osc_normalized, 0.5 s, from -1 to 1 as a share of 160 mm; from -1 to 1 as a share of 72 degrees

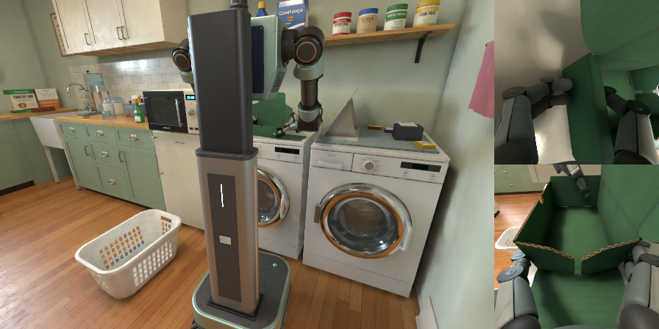R 598 -31 883, 19 89 -40, 98 -19 3, 126, tips 0 -74 145, 12 79 143, -12 75 145. L 673 154 883, 39 -57 -72, -35 -82 46, 19, tips 0 21 132, 12 -14 128, -12 -17 128. Base. Camera -799 -339 1195, 88 34 -35, 35 -94 -3

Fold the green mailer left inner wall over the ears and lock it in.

[0.000, 0.000, 0.000, 0.000, 0.000, 0.000, -0.88, 0.000, 0.000, 0.000, 0.000, 0.000, 0.000, 0.000, 0.000, 0.000, 0.003, -0.004, 0.001, -0.030, 0.006, -0.002, 0.94, 0.000, -0.006, -0.006, 0.000, -0.005, 0.006, 0.000, -0.005, 0.009, 0.000, 0.000, 0.000]
